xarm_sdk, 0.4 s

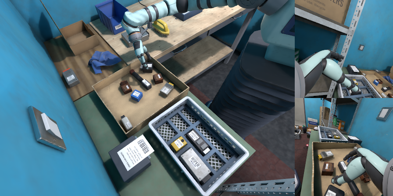R 300 -543 1007, -10 46 -88, 92 37 9, 41, tips 13 3 105, 12 75 105, 5 37 62. L 488 72 1205, -17 -91 -37, -95 25 -18, 81, tips 13 10 103, 18 -89 104, 3 -89 105. Base. Camera 740 -234 1525, -42 -33 -84, -52 85 -7
right.set_servo_cartesian([300.1, -543.0, 1007.2, 174.4, -27.5, 114.4])
right.set_gripper_position(430)
right.move_thumb(13.3, 2.7, 104.8)
right.move_index(12.5, 75.5, 105.4)
right.move_middle(5.2, 36.7, 62.1)
left.set_servo_cartesian([488.3, 72.2, 1205.1, -153.8, -65.9, -128.8])
left.set_gripper_position(850)
left.move_thumb(12.7, 10.3, 103.3)
left.move_index(17.8, -89.0, 104.3)
left.move_middle(3.4, -89.5, 105.3)
base.move(0.0, 0.0, 0.0)

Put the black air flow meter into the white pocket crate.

right.set_servo_cartesian([266.6, -583.8, 969.7, 175.1, -26.9, 117.3])
right.set_gripper_position(435)
right.move_thumb(13.4, 2.0, 104.7)
right.move_index(12.6, 75.8, 105.2)
right.move_middle(5.2, 36.8, 61.9)
left.set_servo_cartesian([488.5, 72.2, 1205.1, -153.9, -65.9, -128.7])
base.move(-0.1, 0.0, 0.0)
